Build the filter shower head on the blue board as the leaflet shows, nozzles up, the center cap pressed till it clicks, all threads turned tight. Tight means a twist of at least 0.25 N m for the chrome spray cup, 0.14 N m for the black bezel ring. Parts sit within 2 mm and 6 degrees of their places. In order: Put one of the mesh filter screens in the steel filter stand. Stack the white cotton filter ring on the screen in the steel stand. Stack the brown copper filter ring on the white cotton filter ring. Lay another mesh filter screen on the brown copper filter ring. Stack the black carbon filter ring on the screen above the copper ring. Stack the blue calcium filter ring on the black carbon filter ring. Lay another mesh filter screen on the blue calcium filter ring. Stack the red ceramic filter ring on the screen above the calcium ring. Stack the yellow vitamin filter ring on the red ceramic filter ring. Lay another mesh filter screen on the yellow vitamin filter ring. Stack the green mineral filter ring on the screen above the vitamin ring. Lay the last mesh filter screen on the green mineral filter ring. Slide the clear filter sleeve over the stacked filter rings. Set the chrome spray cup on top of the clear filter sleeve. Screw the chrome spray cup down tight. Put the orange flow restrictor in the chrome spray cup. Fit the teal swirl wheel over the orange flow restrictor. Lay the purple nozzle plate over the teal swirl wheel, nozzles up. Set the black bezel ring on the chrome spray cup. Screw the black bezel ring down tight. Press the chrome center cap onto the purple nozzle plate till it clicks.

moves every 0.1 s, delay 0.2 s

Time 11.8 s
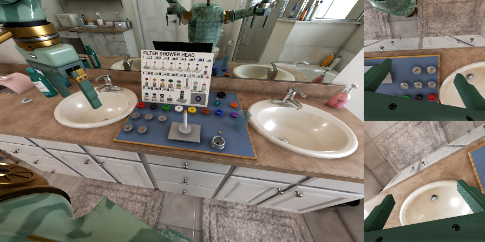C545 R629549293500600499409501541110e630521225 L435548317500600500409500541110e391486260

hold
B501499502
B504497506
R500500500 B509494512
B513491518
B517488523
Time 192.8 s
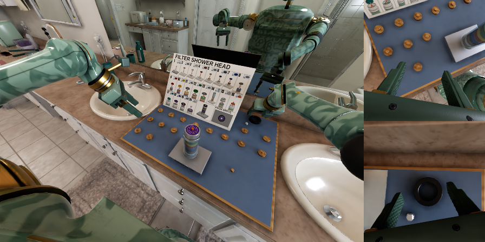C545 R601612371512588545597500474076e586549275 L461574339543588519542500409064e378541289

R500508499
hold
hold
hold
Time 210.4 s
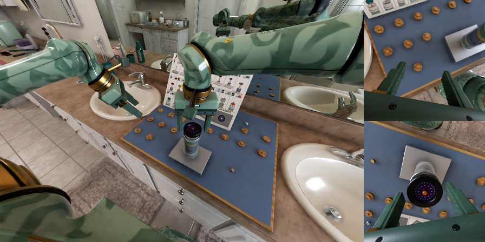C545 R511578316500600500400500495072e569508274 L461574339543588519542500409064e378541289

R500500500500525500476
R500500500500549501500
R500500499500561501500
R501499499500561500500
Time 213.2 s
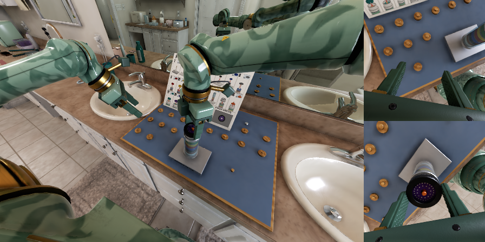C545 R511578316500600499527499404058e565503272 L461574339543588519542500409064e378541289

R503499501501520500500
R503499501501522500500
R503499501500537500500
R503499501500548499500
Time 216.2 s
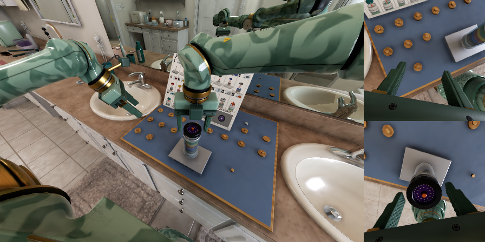C545 R511578316500600500598500521072e567506273 L461574339543588519542500409064e378541289

R500500499500439499500
R500499499500439499500
R500499499500438500500
R500500500500439500500
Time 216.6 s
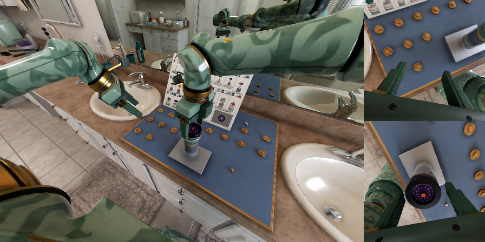C545 R511578316500600500536500593072e568507273 L461574339543588519542500409064e378541289

R500500500500439500500
R500499500500439500500
R500499499500439500500
R500500499501439500500
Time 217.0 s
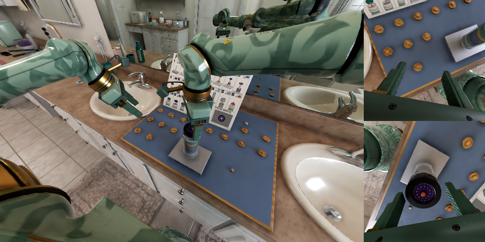C545 R511578316500600500460500592072e568508274 L461574339543588519542500409064e378541289

R500500499501438500500
R501500500500439499500
R500499500500443499500
R500500499500463500500
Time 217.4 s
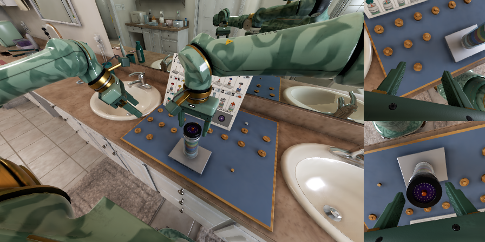C545 R511578316500600500404500527072e569508274 L461574339543588519542500409064e378541289

R500500499500485500500
hold
hold
R500499499500525500477
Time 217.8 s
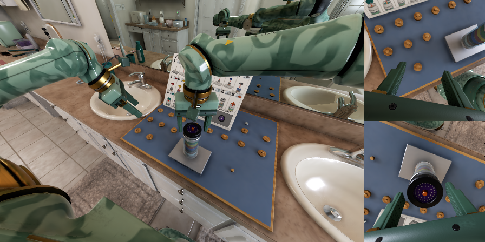C545 R511578316500600500400500494072e569509274 L461574339543588519542500409064e378541289

R500499499500550500500
R500500500500561500500
R501500500500562501500
R500500500500561501500
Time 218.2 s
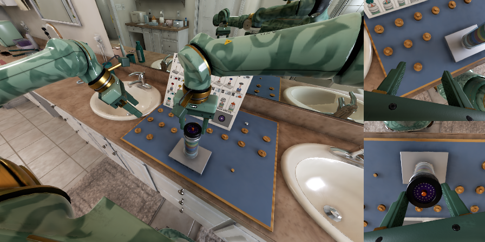C545 R511578316500600500413500549058e568508274 L461574339543588519542500409064e378541289

R500500500500561501500e500496498
R500500500500561501500
R500500500500562500500
R500499501500561500500
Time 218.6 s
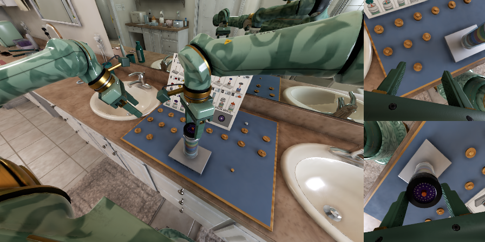C545 R511578316500600500482500598058e568507274 L461574339543588519542500409064e378541289

R500499501500561501500
R500499501500560500500
R500499502500559500500
R500499502501545501500
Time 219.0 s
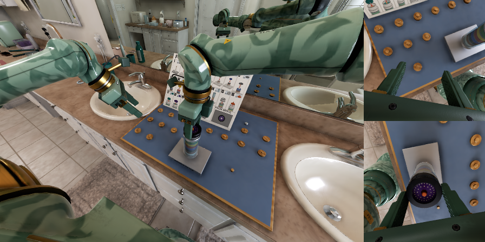C545 R511578316500600500564500577058e567507274 L461574339543588519542500409064e378541290

R500499502501530501500
R500499502500522500500
R500499502500521500500
R501499502501520501500
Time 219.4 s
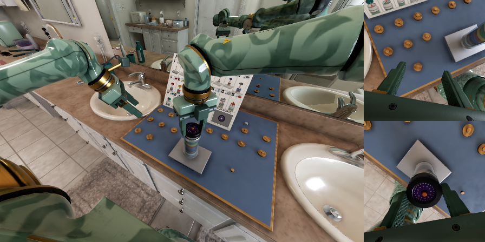C545 R511579316501600500594500534058e567506273 L461574339543588519542500409064e378541290

R501499502501523501500
R501499502501536501500
R501499502501551501500
R501499502501560501500
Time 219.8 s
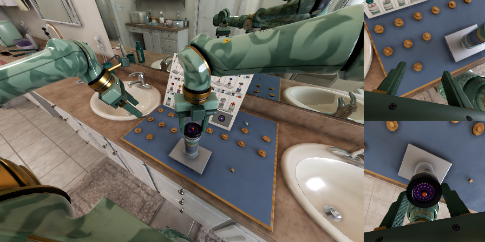C545 R511579316500600500599500487058e567506273 L461574339543588519542500409064e378541289

R501499502501562501500
R501499502501562501500
R502499502501562501500
R502499502501561501500
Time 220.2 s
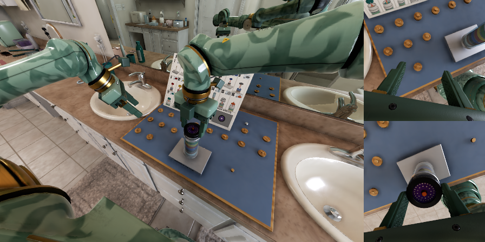C545 R511579316500600499562499422058e566505273 L461574339543588519542500409064e378541289

R502499502501562500500
R502499501501561500500e496493497
R502499501501557500500
R502499501501537500500
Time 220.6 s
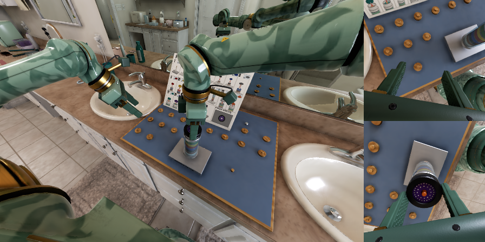C545 R511579316500600499479499402058e565503272 L461574339543588519542500409064e378541289

hold
hold
hold
R500500500500500500500
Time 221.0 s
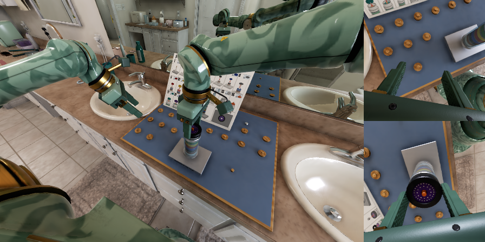C545 R511579316500600500448500414058e564502272 L461574339543588519542500409064e378541289

hold
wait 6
R501500500501477500514
R502499500501454500500
R501499500500444500500
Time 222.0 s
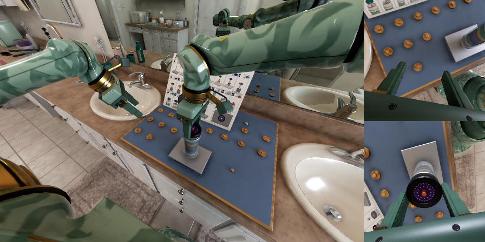C545 R511579316500600500458500409073e565503272 L461574339543588519542500409064e378541289

R500500499500443500500
R500500499501442499500
R500499500501443499500
R500499500500443500500
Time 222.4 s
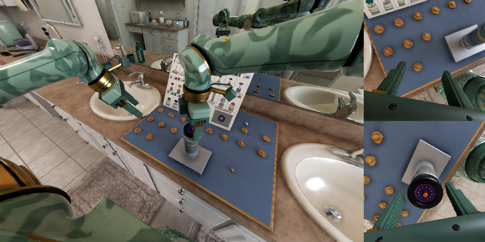C545 R511579316500600500538500407072e566504272 L461574339543588519542500409064e378541289

R500500500500443500500
R501500499500443500500
R500500499501443500500
R500499499501443500500
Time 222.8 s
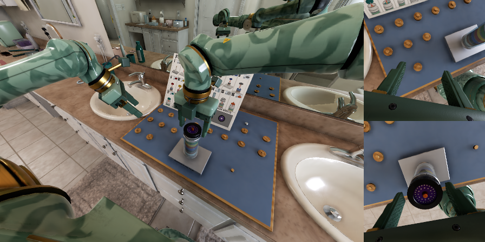C545 R511579316500600500594500465072e567506273 L461574339543588519542500409064e378541289

R500499500500442499500
R500500500500442499500
R500500500500443500500
R500500499500444500500
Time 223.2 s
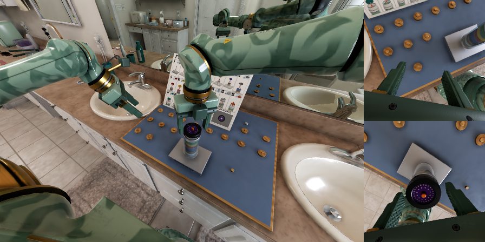C545 R511579316500600500589500546072e567507273 L461574339543588519542500409064e378541289

R500499499500443500500
R500499499500443500500
R500499500501442500500
R500500500501443500500
